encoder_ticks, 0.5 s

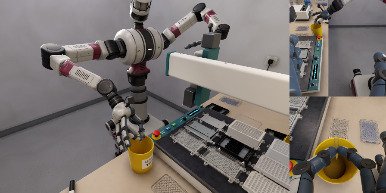R joints 128 80 37 110 42 26 -42, 612 -449 159, 82 6 -57, 17 -97 14, 0, tips 0 -11 144, 23 78 145, 0 6 147, -23 77 145. L joints 149 42 27 106 27 -58 -18, 472 97 390, -9 -94 -33, -99 11 -3, 126, tips 0 76 145, 23 -74 147, 0 -74 147, -23 -74 147. Torso joints 237. Camera 965 -723 566, -67 57 -47, 65 76 -1
3504,2957,2474,3301,2529,2345,1570,0,0,-11,144,23,78,145,0,6,147,-23,77,145,3748,2523,2356,3249,2356,1391,1842,126,0,76,145,23,-74,147,0,-74,147,-23,-74,147,237

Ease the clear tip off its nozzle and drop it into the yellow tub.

3481,2952,2478,3296,2493,2335,1604,0,0,-6,142,23,77,145,0,-2,143,-23,78,145,3748,2523,2356,3249,2356,1391,1842,126,0,76,145,23,-74,147,0,-74,147,-23,-74,147,237
